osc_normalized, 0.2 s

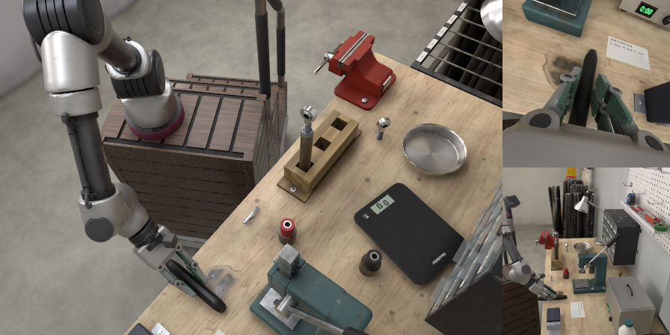R 768 186 34, 36 65 -67, 88 -48 0, 28. Camera 1003 432 950, -51 -15 -84, -18 98 -7

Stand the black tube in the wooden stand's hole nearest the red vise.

[-0.004, 0.000, 0.061, -0.001, 0.002, 0.010, 1.00]
